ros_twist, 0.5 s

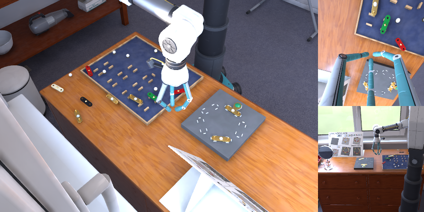R 449 -454 71, -2 -2 -100, -16 99 -1, 14, tips 0 -14 199, 12 7 200, -12 7 200. Base. Camera 998 -736 837, -58 24 -78, 42 91 -3

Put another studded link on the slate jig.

twist: {linear: {x: -0.167, y: -0.117, z: -0.006}, angular: {x: 0.03, y: -0.05, z: -0.22}}
gripper: {position: 0.014}
thumb: {thumb_x: 0.000, thumb_y: 0.000, thumb_z: 0.000}
index: {index_x: 0.000, index_y: 0.000, index_z: 0.000}
middle: {middle_x: 0.000, middle_y: 0.000, middle_z: 0.000}
cmd_vel: {linear: {x: 0.000, y: 0.000}, angular: {z: 0.000}}
